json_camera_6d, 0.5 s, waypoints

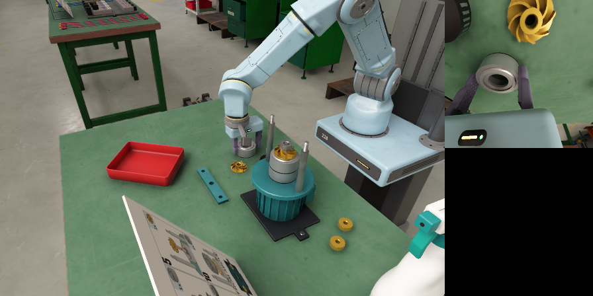R 43 3 887, 3 82 58, -90 27 -34, 67. Camera 1364, -2 -81 -58
{"arm": {"position": [0.043, 0.003, 0.887], "rotation": [0.433, 0.510, -0.743, -0.901, 0.273, -0.337], "gripper": 0.067}}

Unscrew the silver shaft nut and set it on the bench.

{"arm": {"position": [0.052, -0.087, 0.779], "rotation": [-0.029, 0.582, -0.813, -0.999, 0.004, 0.038], "gripper": 0.031}}
